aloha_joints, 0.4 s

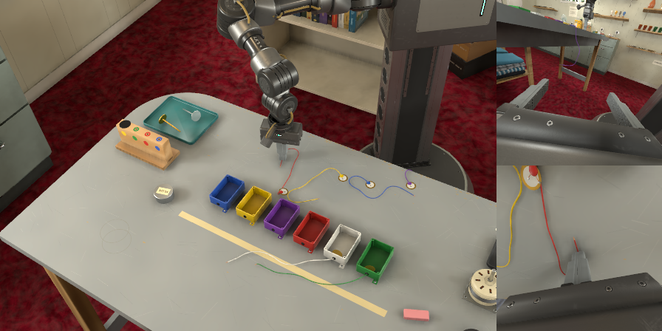R joints 116 78 -131 111 -74 0 -38, 377 -532 862, 0 0 -100, -34 -94 0, 0. L joints 52 38 -99 69 -8 60 -143, 473 138 745, -14 -98 -13, -99 14 -3, 110. Torso joints 700. Camera 1514 -609 2062, -68 -2 -73, 7 99 -8
[0.901, 0.664, -1.723, 1.198, -0.134, 1.050, -2.489, 1.00, 2.023, 1.356, -2.280, 1.945, -1.291, -0.007, -0.668, 0.00, 0.700]

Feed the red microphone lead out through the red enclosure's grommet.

[0.901, 0.666, -1.723, 1.201, -0.133, 1.049, -2.489, 1.00, 2.085, 1.370, -2.240, 1.970, -1.374, 0.014, -0.649, 0.00, 0.700]
